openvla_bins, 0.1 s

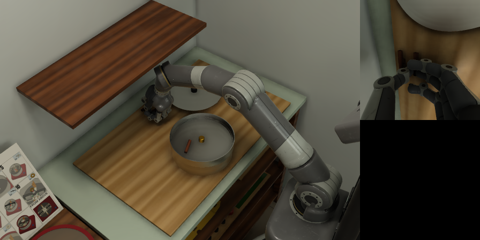R -111 -27 1817, -22 50 84, 74 64 -19, 5, tips 0 -28 179, 30 -17 152, 0 0 169, -30 -17 151. Base. Camera 1321, -4 -69 -73

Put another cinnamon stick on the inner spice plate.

128 126 126 128 129 128 0 128 128 128 128 128 128 128 129 129 128 128 128 128 128 128
